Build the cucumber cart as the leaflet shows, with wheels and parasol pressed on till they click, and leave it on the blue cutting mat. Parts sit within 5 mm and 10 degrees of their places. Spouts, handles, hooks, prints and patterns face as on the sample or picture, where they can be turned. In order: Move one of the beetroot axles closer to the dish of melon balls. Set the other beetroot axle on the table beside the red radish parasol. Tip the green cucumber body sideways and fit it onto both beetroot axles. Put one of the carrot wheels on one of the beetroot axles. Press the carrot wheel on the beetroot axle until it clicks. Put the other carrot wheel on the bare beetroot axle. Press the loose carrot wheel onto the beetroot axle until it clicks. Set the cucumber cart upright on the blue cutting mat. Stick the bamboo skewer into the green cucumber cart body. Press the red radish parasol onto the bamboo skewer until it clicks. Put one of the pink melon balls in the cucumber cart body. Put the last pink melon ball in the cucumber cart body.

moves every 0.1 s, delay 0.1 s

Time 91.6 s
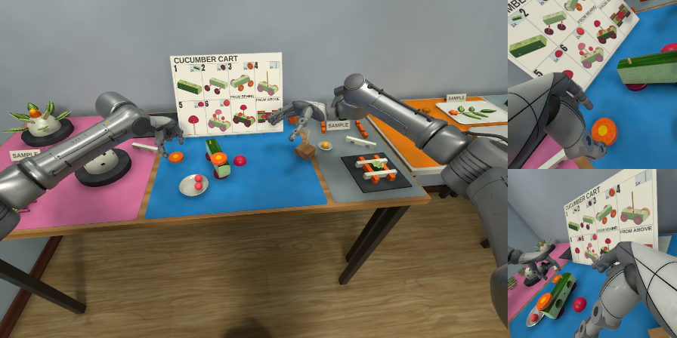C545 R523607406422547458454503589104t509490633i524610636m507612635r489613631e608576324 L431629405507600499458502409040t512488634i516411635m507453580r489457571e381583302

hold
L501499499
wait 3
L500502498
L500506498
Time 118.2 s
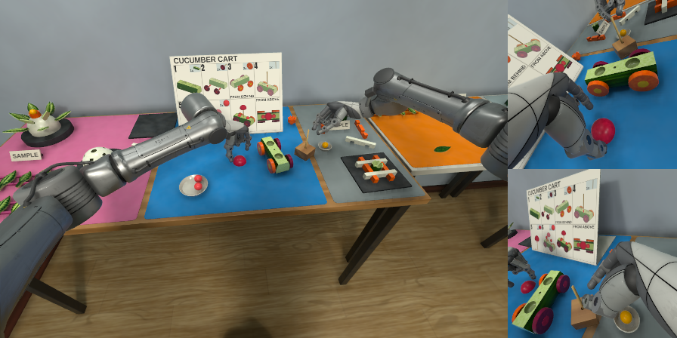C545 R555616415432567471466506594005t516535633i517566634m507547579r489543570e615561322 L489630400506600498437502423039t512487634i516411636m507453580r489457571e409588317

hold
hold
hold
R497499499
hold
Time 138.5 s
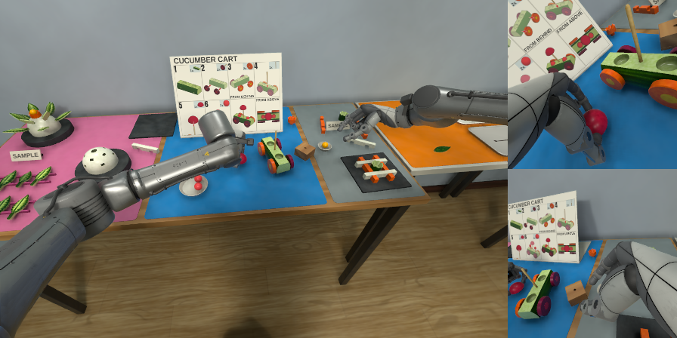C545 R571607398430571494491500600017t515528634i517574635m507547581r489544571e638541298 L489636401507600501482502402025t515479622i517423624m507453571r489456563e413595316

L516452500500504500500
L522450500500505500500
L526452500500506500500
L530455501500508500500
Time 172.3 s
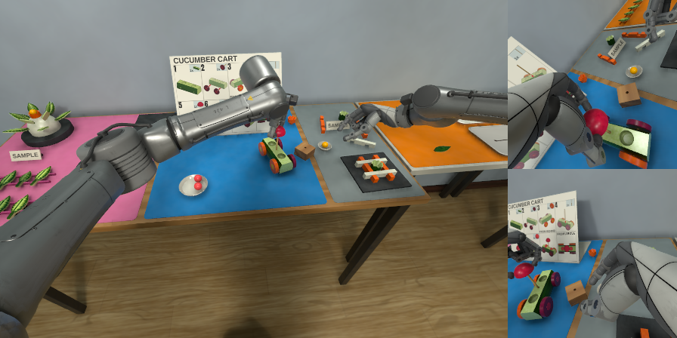C545 R571607398430571494491500600017t515528634i517574635m507547581r489544571e637541297 L520610403503600494459496409027t515480622i517422624m507453578r489456569e438573328

Lt500499500
L499499498t500499500i500501500
Lt500501500i500499500
hold
Lt500501501i500499500
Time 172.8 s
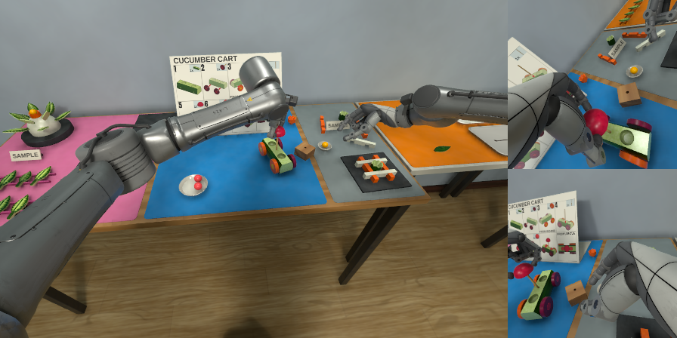C545 R571607398430571494491500600017t515528634i517574635m507547581r489544571e637541297 L520610402503600494459496409028t514481622i517421624m507453578r489456569e437573328

Lt500502501i500498500
Lt499503503i499497500
Li499495502m500500501
Lt500501501r500500501
Lt500499499m500500502r500500502
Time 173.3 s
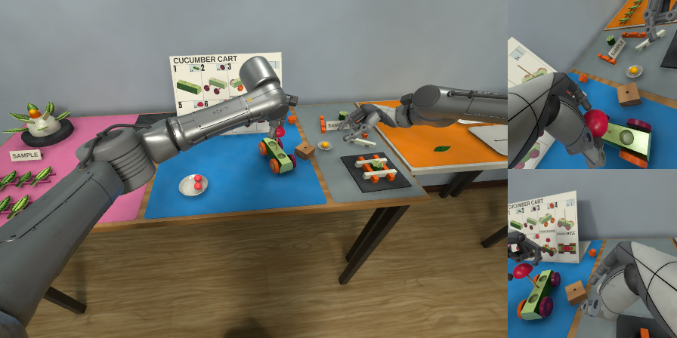C545 R571607398430571494491500600017t515528634i517574635m507547581r489544571e637541297 L520610402503600494459496409033t514484625i516417624m507453578r489456569e438573328

hold
hold
Lt500499499i500501499
Lt501496498i501504498
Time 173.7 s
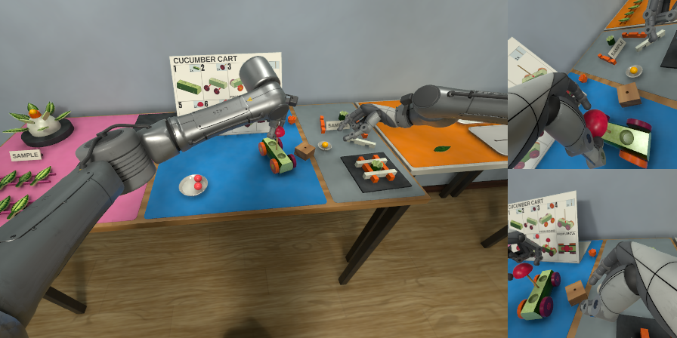C545 R571607398430571494491500600017t515528634i517574635m507547581r489544571e638541297 L520610402503600494459496409033t514483624i516415626m507453580r489457571e438573328

Lt501493498i501508498
Lt502490499i502510499
Lt501495500i501507500
Lt499503501i500501499m500500499r500500499
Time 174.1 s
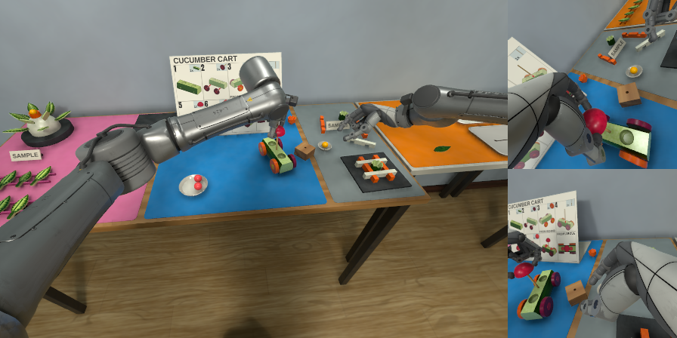C545 R571607398430571494491500600017t515528634i517574635m507547581r489544571e638541297 L520610402503600494459496409025t515478623i517421624m507453580r489456571e438573328

hold
Li500500499m500500498r500500498
Lt500499499i500501500
Li500502500
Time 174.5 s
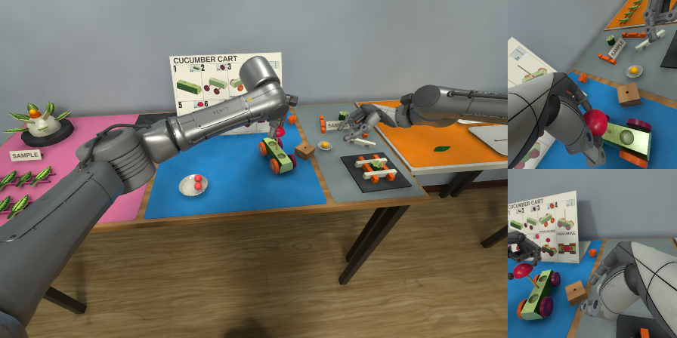C545 R571607398430571494491500600017t515528634i517574635m507547581r489544571e637541297 L520610402503600494459496409028t514482624i517421623m507453579r489456570e438573328

Lm500500499
Lr500500499
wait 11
L500499499500500501500
L501499499500500502500
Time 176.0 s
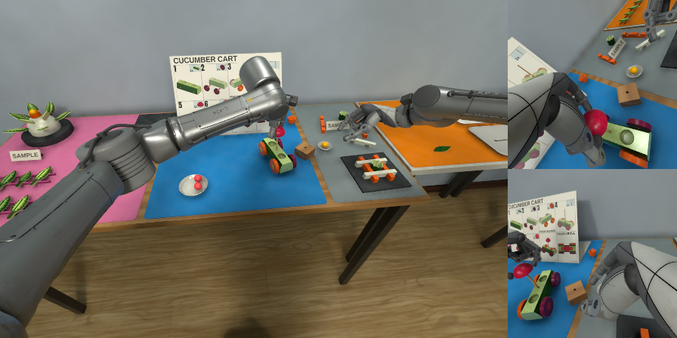C545 R571607398430571494491500600017t515528634i517574635m507547581r489544571e638541297 L520610402503600494459496409027t514481623i517422623m507453577r489456568e438573328

L501498499499500502500
L501498499499500502500
hold
L499499499500500501500
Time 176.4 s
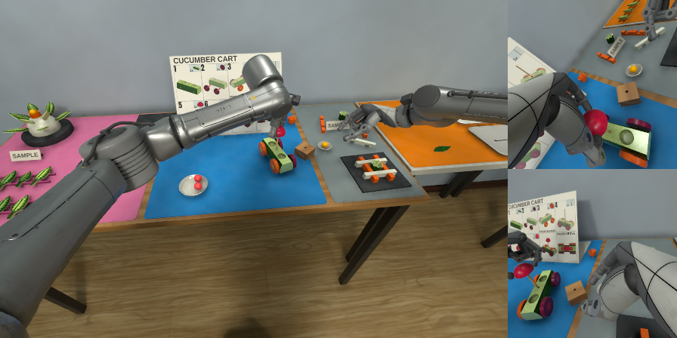C545 R571607398430571494491500600017t515528634i517574635m507547581r489544571e637541297 L520610403500600493459494409027t514481623i517422623m507453577r489456568e440572329

hold
hold
hold
hold
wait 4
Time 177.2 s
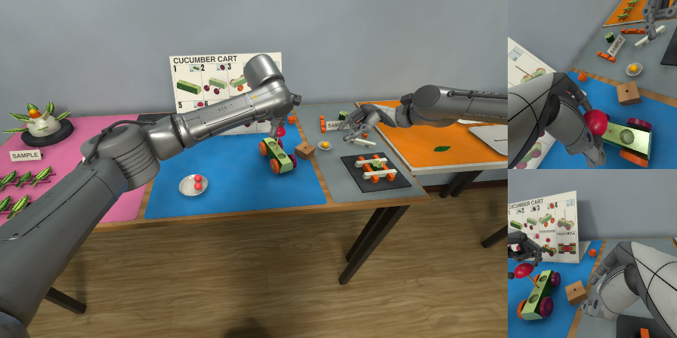C545 R571607398430571494491500600017t515528634i517574635m507547581r489544571e637541297 L520610403500600493459494409027t514481623i517422623m507453577r489456568e440572329

L500499498
L500499498500500501500
hold
hold
hold
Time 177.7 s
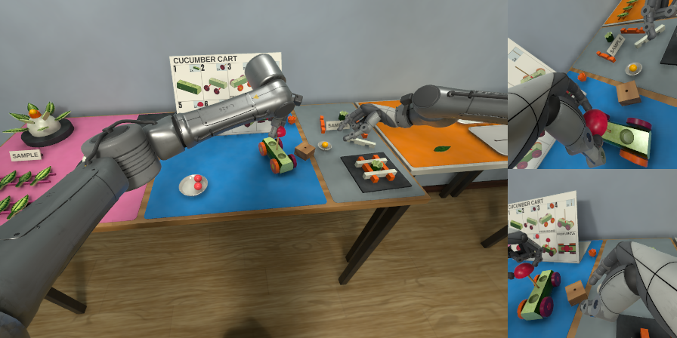C545 R571607398430571494491500600017t515528634i517574635m507547581r489544571e637541297 L521610403499600493459493409027t514481623i517422623m507453577r489456568e441571329

Li500501500
Lt500500501i500501500
Lt500501501i500499500
hold
Lt500501501i500498500
Lt500502502i500498500
Li500496500
Li500495502m500500502r500500502
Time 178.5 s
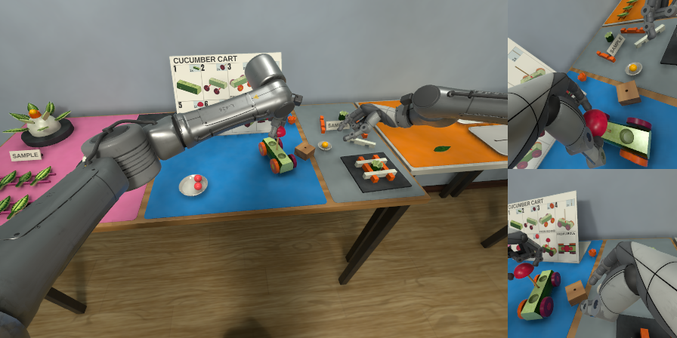C545 R571607398430571494491500600017t515528634i517574635m507547581r489544571e637541297 L521610403499600493459493409030t514483624i517420624m507453577r489456568e441571329

Li499496502
Lt500499499m500500502r500500502
Lr500500502
Lm500500501
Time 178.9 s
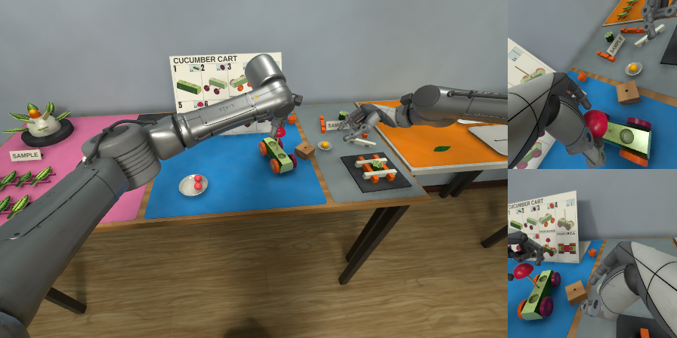C545 R571607398430571494491500600017t515528634i517574635m507547581r489544571e637541297 L521610402499600493459493409033t514484625i516415625m507453579r489457570e441572329

hold
hold
Lt499502502i500499502
Lt499503503i500497503
hold
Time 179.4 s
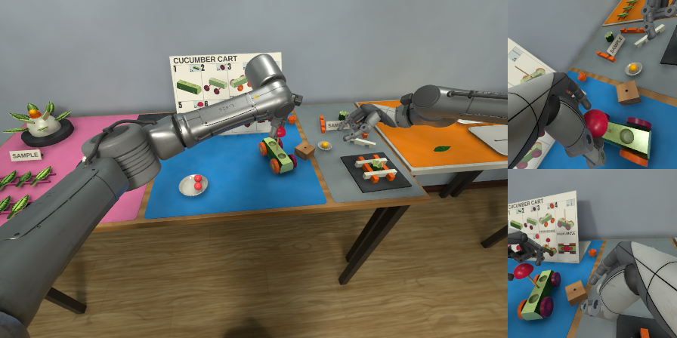C545 R571607398430571494491500600017t515528634i517574635m507547581r489544571e637541297 L521610402499600493459493409034t514484626i516414627m507453580r489457571e441572329

hold
hold
hold
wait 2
L499498499501500499500t500499499i500501499
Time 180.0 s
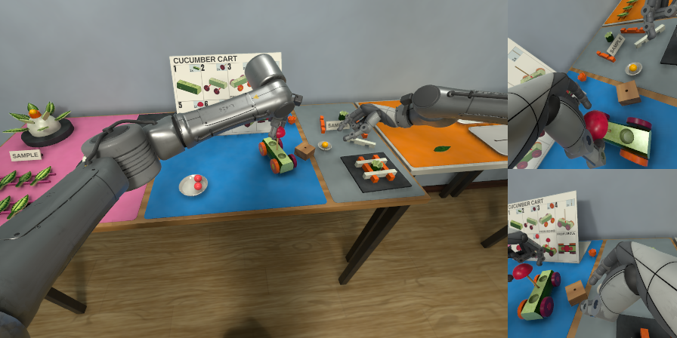C545 R571607398430571494491500600017t515528634i517574635m507547581r489544571e637541297 L521610402499600493459493409037t513486627i516412628m507453580r489457571e441572329

L499498499502500498500t500498498i500502500
L499499498503500496500t501495499i501505500m500500499r500500498
L499499498504500494500t500500499i500501499m500500501r501500500
L498498499504500494500t500500501i501500500m500500501r501500500
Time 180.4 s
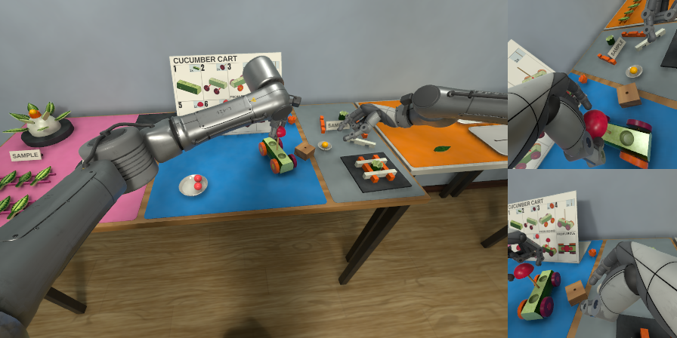C545 R571607398430571494491500600017t515528634i517574635m507547581r489544571e637541297 L521610403502600496459497409032t514483626i516415628m507453579r489457571e439573328

L498498499502499496500t500498500i501503499m500500498r500500499
L499498499501500498500t500495500i501505499m500500496r499500497
Lt500496499
L499500498t500502499i499497500m500500502r500500502
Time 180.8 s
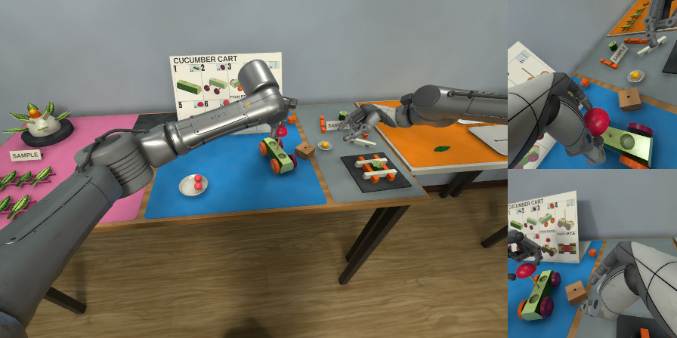C545 R571607398430571494491500600017t515528634i517574635m507547581r489544571e638541297 L521609403507600499459502409028t514480626i517419627m507453577r489456569e436576328

Lt499500499i499499500m500500502r500500502
Lt500498499i500502499m500500498r500499498
Lt500496499r500500497
Lt500502498i500497499m500500502r500500502
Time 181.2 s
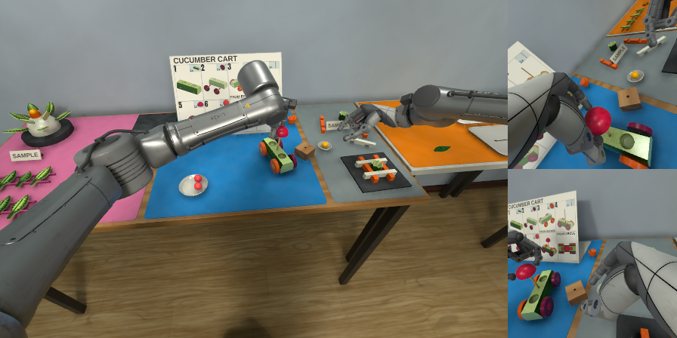C545 R571607398430571494491500600017t515528634i517574635m507547581r489544571e638541297 L521610403507600499459502409028t514480625i517419626m507453577r489456568e436576327

Lt500499497i499499497
Lt501496498i500503498
Lt502491499i501509499
Lt501491500i501510500
